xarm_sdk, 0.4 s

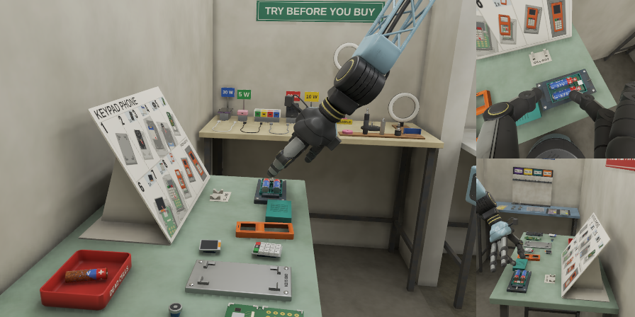R 504 -364 94, 47 -40 -79, -65 -76 0, 51, tips 0 -38 176, 30 123 158, 0 36 178, -30 125 157. Camera 834 568 387, -22 -94 -27, -97 22 2
arm.set_servo_cartesian([504.1, -364.1, 94.4, 179.9, -38.1, -40.5])
arm.set_gripper_position(283)
arm.move_thumb(0.0, -37.8, 176.1)
arm.move_index(30.3, 123.3, 158.2)
arm.move_middle(0.0, 36.2, 178.2)
arm.move_ring(-30.3, 124.5, 156.9)

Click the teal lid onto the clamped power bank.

arm.set_servo_cartesian([516.0, -325.6, 94.2, 179.2, -38.3, -63.8])
arm.set_gripper_position(477)
arm.move_thumb(0.0, -56.3, 176.1)
arm.move_index(30.3, 124.9, 156.4)
arm.move_middle(0.0, 54.2, 178.2)
arm.move_ring(-30.3, 124.8, 156.7)
